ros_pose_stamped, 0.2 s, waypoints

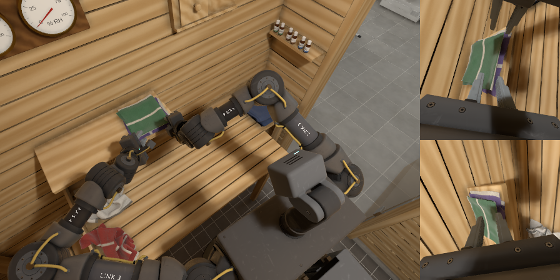R 614 77 412, 82 7 -56, -56 -4 -83, 24. L 605 200 414, 73 -49 -48, -57 -5 -82, 24. Base. Camera 52 262 1189, 44 -30 -85, -54 -84 2
right_pose: {position: {x: 0.6145, y: 0.0769, z: 0.4125}, orientation: {x: -0.651, y: 0.599, z: -0.314, w: 0.345}}
right_gripper: {position: 0.0240}
left_pose: {position: {x: 0.6052, y: 0.2003, z: 0.4141}, orientation: {x: -0.535, y: 0.673, z: -0.486, w: 0.155}}
left_gripper: {position: 0.0245}
base: {forward: 0.0000, left: 0.0000, turn_left: 0.000}

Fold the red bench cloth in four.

right_pose: {position: {x: 0.5941, y: 0.0748, z: 0.4231}, orientation: {x: -0.651, y: 0.601, z: -0.313, w: 0.342}}
left_pose: {position: {x: 0.5847, y: 0.1978, z: 0.4257}, orientation: {x: -0.536, y: 0.674, z: -0.485, w: 0.154}}
